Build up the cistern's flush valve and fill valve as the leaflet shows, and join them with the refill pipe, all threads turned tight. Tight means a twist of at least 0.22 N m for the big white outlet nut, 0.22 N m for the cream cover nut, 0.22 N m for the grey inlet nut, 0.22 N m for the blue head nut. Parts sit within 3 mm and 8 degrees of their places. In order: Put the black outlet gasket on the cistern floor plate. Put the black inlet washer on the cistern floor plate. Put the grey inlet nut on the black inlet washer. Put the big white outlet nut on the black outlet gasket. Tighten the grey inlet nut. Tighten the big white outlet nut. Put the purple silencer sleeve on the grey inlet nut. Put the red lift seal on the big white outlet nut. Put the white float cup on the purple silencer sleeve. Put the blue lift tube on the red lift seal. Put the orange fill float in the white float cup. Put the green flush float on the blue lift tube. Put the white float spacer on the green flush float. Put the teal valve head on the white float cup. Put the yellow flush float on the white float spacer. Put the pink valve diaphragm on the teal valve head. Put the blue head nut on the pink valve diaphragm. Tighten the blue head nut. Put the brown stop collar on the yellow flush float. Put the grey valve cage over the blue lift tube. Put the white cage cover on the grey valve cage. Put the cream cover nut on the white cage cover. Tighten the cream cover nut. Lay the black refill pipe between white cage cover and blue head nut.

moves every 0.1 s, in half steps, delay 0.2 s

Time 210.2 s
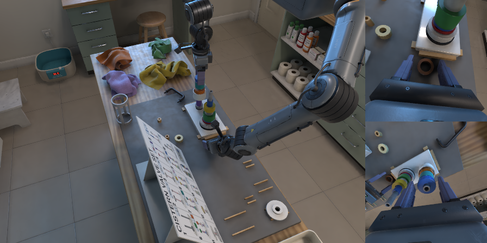C547 R517680479500600500492500600064e493572538 L528723430475568569594500535053e588611371

R500500500
L500500500500500500492
hold
R500496500 L500498500
R500480500 L500486500
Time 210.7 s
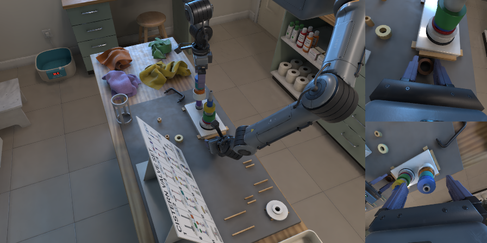C547 R517680479500600500492500600094e493573538 L528723430475568569594500535038e587611371

R496462500501498502500 L500470500500498500500
R482458497500496507500 L499450503500494500500
R464464494500494512500 L500436507500492500500
R436474490497490518500 L499426510500488500500
R412484485497486525500 L496420512500484500500
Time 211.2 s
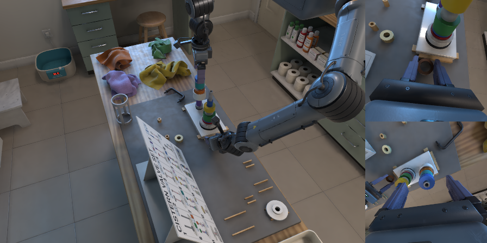C547 R515673479498600500491500600094e493568539 L528717430473568568593500537038e590606367

R398496486495484531500e502480496 L498420515500482500500
R395506484493482532500 L499420514500480500500
R393514485493484527500 L499420517503480501500
R393520485492486526500 L497422518503480501500
R395526484492486526500e498518504 L495426522500478500500
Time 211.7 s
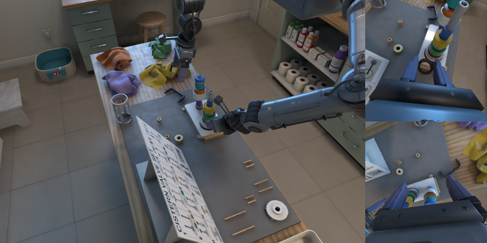C547 R491670476474596494477500597094e493563539 L527695434463569562586500551038e601595360

R397528485492486526500e496530509 L497432525500476500500
R397526485490484527500e494544525 L497440530500476500500
R398524486488484526500e495550531 L496450535500476500500
R397522485486484527500e498550532 L492458542500480500500e482498501
R400522485487482529500e501556532 L494464548500484500500e468494505
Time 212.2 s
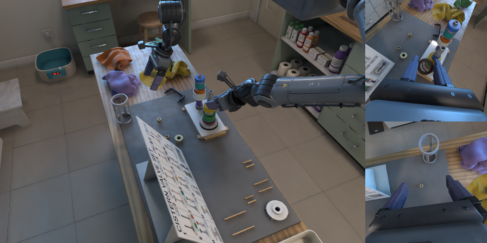C547 R462677471454587482464500593094e492570543 L526675440450569553573500569038e608590357

R405518485488484526500e503552521 L491478547501490502500
R421524489487488522500e505556513 L495502543
R448522491490492515500e506544506 L496510533
R470520492495494508500 L496514521
R487514494 L499510510
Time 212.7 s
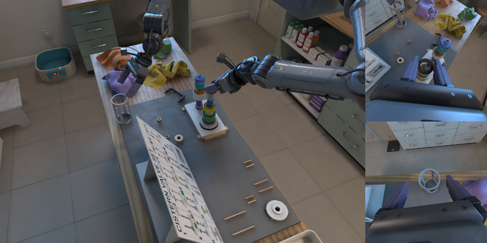C547 R435683467439571466451500587094e493584549 L525668452443568546563500577038e601592359

R497506499498500501500
hold
hold
R499506498 L500508500
R495514496 L501522502
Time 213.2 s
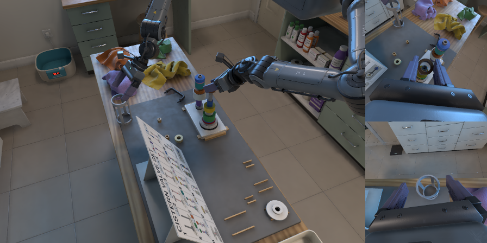C547 R431686466437568463449500586094e493588548 L524670455443568546563500577038e598594360

R492522495e507526491 L503540501
R492526495e510536497 L502550499
R492528495 L500550500
R492524495 L500544500
R493518497 L500538500
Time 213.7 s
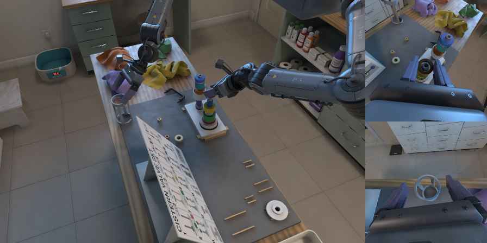C547 R430690465437568463449500586094e495593547 L524678455443568547563500577038e598598361

R496514498 L500534500
L500532500
L502528499
R500500500 L500516500
L500506500
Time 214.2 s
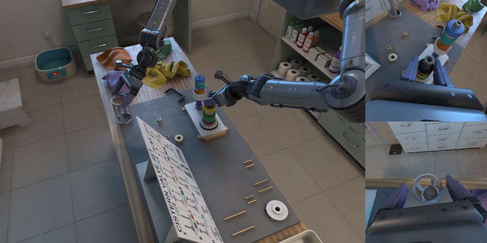C547 R428695464437568463449500586094e496597544 L524688455443568547563500577038e596604364

hold
hold
R500500500500500500468 L500502500499500498518
hold
hold
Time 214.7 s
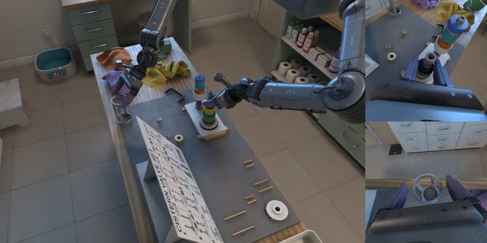C547 R428695464437568463449500586094e496597544 L524690455443568547563500577038e596605365

L502502499
hold
hold
hold
hold
